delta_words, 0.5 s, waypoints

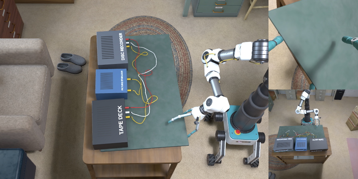R 331 1757 777, -51 86 -5, -52 -26 81, 163, tips 0 -88 199, 74 43 199, -80 42 198. Base. Camera 1785, 2 86 50, 100 -2 0

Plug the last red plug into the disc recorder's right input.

R left 19 up 2 near 10 tipnear 1 cw 1 tipleft 1 close 14t500503501i500500500m513503503 B500500500
